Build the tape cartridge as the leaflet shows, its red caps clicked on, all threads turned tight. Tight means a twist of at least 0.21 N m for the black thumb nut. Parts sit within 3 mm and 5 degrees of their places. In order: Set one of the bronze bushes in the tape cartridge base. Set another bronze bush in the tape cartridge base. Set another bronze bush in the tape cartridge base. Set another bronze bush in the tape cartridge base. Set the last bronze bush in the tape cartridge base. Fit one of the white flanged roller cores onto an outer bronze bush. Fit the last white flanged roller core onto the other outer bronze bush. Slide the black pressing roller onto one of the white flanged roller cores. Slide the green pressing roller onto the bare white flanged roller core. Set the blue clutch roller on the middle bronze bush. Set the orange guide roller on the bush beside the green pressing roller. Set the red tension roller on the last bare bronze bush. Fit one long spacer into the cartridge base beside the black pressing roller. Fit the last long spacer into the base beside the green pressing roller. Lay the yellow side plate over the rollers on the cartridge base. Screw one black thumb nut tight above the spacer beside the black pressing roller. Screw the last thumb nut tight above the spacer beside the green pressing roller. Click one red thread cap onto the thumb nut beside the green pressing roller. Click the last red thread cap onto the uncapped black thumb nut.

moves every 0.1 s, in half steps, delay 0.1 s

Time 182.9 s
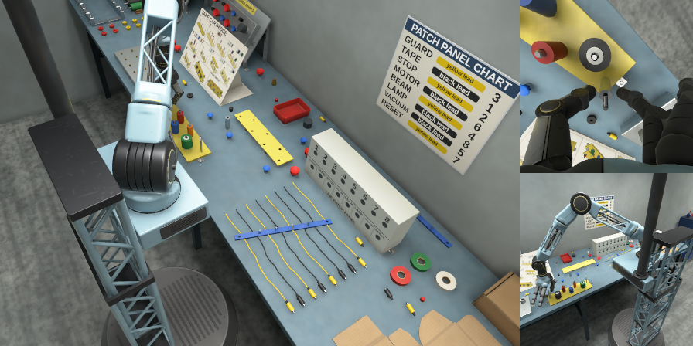C549 R411791603500600500406500535035t500470676i530620660m500528678r470621660e436637529

R502446500r500504496
R504434500i500501499r500503497e502458476
R524432492500496500500r500503497e517452470
R554436481500490500500e539448465
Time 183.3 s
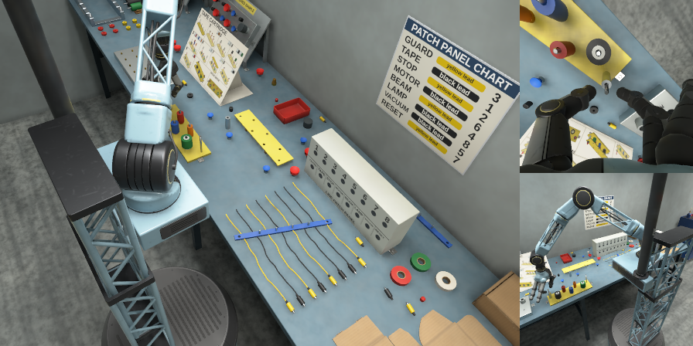C549 R412779603500600500406500534035t500470676i530624657m500528678r470622659e436630525

R589460470498486500500r500504496e561458467
R607484464498484502500e571472473
R613508462498482502500e574484479
R613514462500482500500e574490481
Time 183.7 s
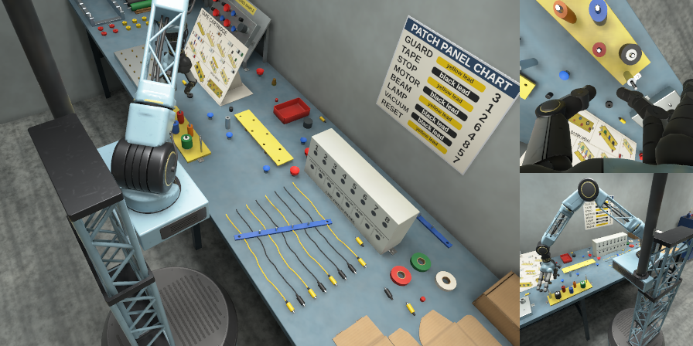C549 R430773596500600500403499524035t500470676i530625657m500528678r470622659e447621518

R613518460500482500500e574494481
R613520462500482500500
R615520462500482500500
R613522462500482498500
